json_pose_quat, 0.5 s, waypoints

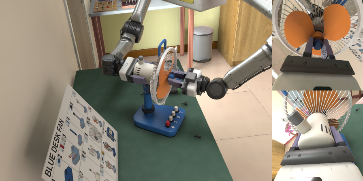R 446 216 238, -51 86 -6, 82 46 -34, 69. L 390 317 238, 51 -86 7, 79 43 -45, 27. Base. Camera 983 1041 812, -42 -72 -55, -83 55 -9
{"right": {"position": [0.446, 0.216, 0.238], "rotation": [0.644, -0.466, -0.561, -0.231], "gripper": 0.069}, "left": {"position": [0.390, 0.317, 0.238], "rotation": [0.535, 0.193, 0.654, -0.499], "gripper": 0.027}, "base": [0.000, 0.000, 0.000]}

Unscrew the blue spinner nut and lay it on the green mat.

{"right": {"rotation": [0.640, -0.469, -0.564, -0.230], "gripper": 0.059}, "left": {"rotation": [0.461, 0.100, 0.673, -0.570], "gripper": 0.000}}
